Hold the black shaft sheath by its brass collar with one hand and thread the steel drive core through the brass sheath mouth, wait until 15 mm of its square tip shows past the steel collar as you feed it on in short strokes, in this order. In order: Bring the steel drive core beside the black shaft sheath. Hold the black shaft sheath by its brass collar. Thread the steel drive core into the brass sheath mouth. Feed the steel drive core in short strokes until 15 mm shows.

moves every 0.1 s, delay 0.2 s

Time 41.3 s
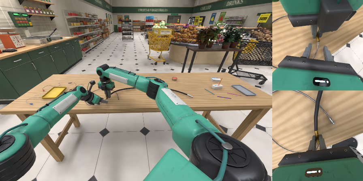C533 R446622415500600500596500472011e528577371 L441624405545568557578500438042e415572281

L485503489503502497500e487505494
L486504491e492507496
L488502494502501499500e497508498
L494502495
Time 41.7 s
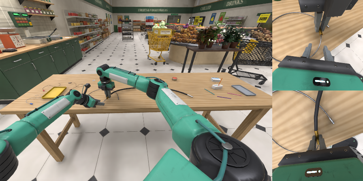C533 R446622415500600500596500472011e528577371 L435626402548565559577500436042e407573277

L497499497501500499500
hold
hold
hold
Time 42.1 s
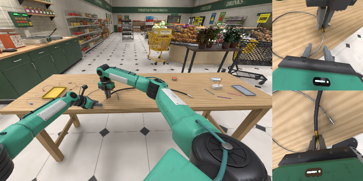C533 R446622415500600500596500472011e528577371 L433626401550563559577500436042e405575276

L502499496500500500460
L503499494500500500460
L502499495500500500466
L502498497
L507496502499499501500
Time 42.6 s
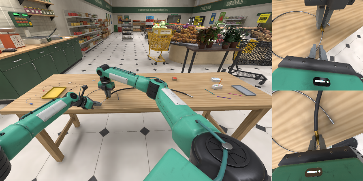C533 R446622415500600500596500472011e528577371 L434627400550564559577500436003e404574275

L515493507498498502500
L520491511497498503500
L518492512497497503500
L512494509
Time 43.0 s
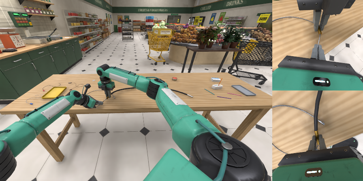C533 R446622415500600501596500472011e528577371 L439625403548567558577500436003e411573279

L506496503499499501539
hold
L499499495
L495500491502501499500
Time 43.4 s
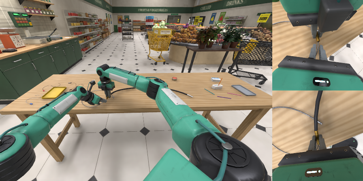C533 R446622415500600500596500472011e528577371 L442624406545569557578500438033e418572282

L490502487503502498500
L486503486503503498500
L486504487503503498500
L488503490503503498500
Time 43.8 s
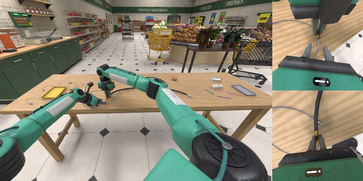C533 R446622415500600500596500472011e528577371 L438625403548566558577500436042e410573278

L490502493502503498500
L494501495
hold
hold
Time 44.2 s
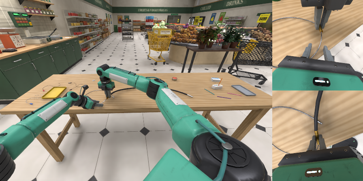C533 R446622415500600500596500472011e528577371 L434627400552563558574500433042e406576276

hold
L501498496500500500460
L502498494500500500460
L501498494500500500473e499498500
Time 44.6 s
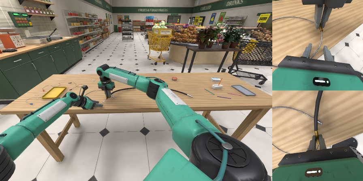C533 R446622415500600500596500472011e528577371 L434627400552564558574500433016e405576276

L502498497e504498501
L506496503499498501500
L514493509498496502500
L518491513498495502500
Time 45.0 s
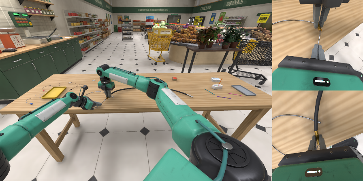C533 R446622415500600500596500472011e529577371 L436626400551564557575500434003e405574276

L517492514498495502500
L510495509498497502500
L505496503499498501539
hold
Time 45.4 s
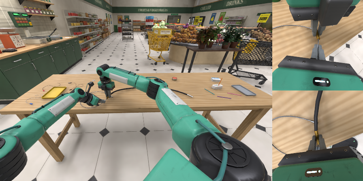C533 R446622415500600500596500472011e528577371 L442624406546568558578500438003e415572281

L500499495
L494501489501502500500
L488503484502504499500
L482505483502505498500
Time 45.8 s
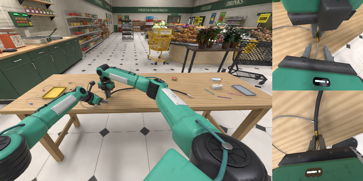C533 R446622415500600500596500472011e528577371 L441624405546568558578500438042e413572280

L481506484502506498500
L483505487502505498500
L486504490502504498500
L492502493
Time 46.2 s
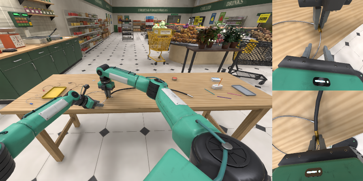C533 R446622415500600500596500472011e528577371 L434627399552565556574500432042e405575276

hold
hold
hold
L502499495500500500460e501498500
L503499494500500500460
